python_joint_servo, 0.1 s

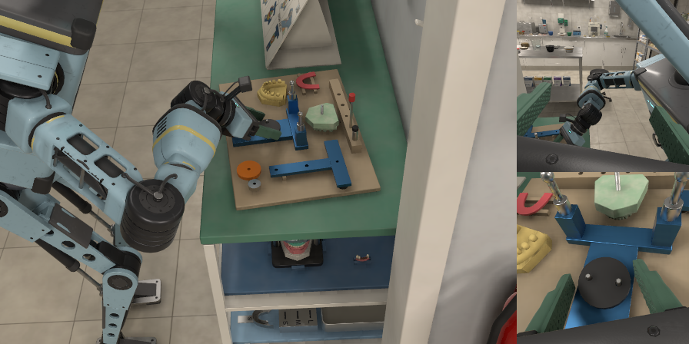R joints 93 44 -86 129 23 -67 -113, 503 -86 39, 69 34 -64, 45 -89 1, 65. L joints 87 38 -1 111 -47 82 -26, 371 193 448, -14 -99 -7, -97 15 -18, 110. Torso joints 408. Camera 514 -1193 990, -3 71 -70, 100 -3 -6
right.servo_j([1.621, 0.763, -1.504, 2.256, 0.403, -1.167, -1.968])
right.gripper.move(0.065)
left.servo_j([1.514, 0.656, -0.023, 1.940, -0.829, 1.435, -0.447])
left.gripper.move(0.110)
torso.move(0.408)

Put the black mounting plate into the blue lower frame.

right.servo_j([1.633, 0.764, -1.498, 2.263, 0.421, -1.175, -1.970])
